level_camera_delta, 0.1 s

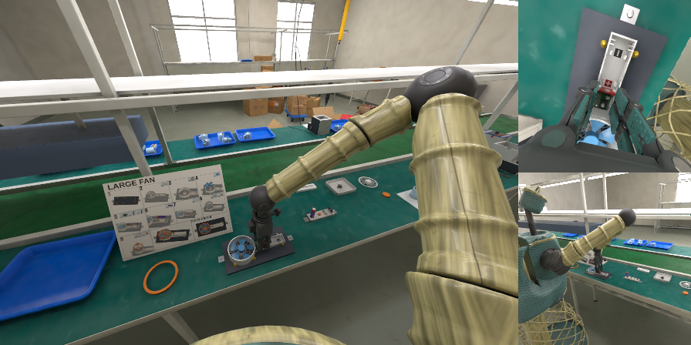R 10 617 397, 0 100 0, 31 0 -95, 29. Head -10 36. Camera 658, 0 58 81, 100 0 0

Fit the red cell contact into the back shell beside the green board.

R500500500500500500512 E501500
